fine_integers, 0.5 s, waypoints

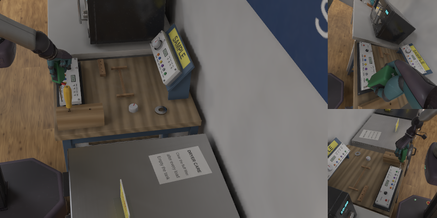R 308 -75 202, -3 2 -100, 65 76 0, 36, tips 20 21 124, 25 72 125, 5 73 126, -10 43 56, -22 42 51. Base. Camera 297 -1507 1209, 24 72 -65, 96 -27 5
30810,-7504,20222,-10827,-29122,-155,3596,2018,2134,12414,2470,7184,12548,528,7277,12562,-1033,4304,5556,-2196,4163,5063,0,0,0

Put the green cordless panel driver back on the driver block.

31341,-8003,22666,-10663,-29182,-162,2069,1964,6018,10918,2140,5215,11971,574,5209,11766,-1064,4225,5615,-2121,4085,5130,22,27,0
